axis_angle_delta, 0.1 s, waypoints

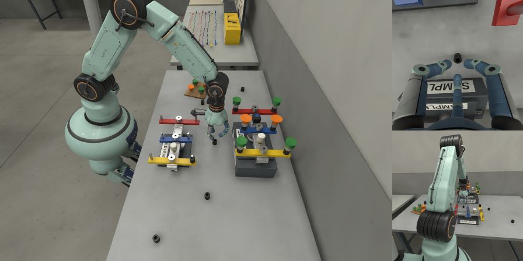R 466 -76 67, 1 0 -100, 55 84 0, 29, tips 0 -22 147, 20 11 147, -20 11 147. Base. Camera 451 -675 723, -8 68 -73, 100 8 -3

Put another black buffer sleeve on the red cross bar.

position: 0.0 0.0 -3.0; rotation: -0.38 -0.74 -0.56 0.4; gripper: 3.0; thumb: 0.0 0.0 0.0; index: 0.0 0.0 0.0; middle: -0.1 0.1 0.0
base: 0.0 0.0 0.0
